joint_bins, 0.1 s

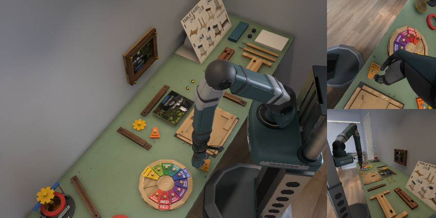R joints -22 45 134 1 -35, 315 94 74, -33 -50 -80, 44 67 -60, 2, tips 17 35 124, 18 60 108, 6 44 74. Torso joints 765. Base. Camera 362 811 1424, 11 -59 -80, -99 -14 -3

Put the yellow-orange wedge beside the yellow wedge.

128 131 128 125 125 5 128 128 128 128 128 128 128 128 128 128 128 128 128
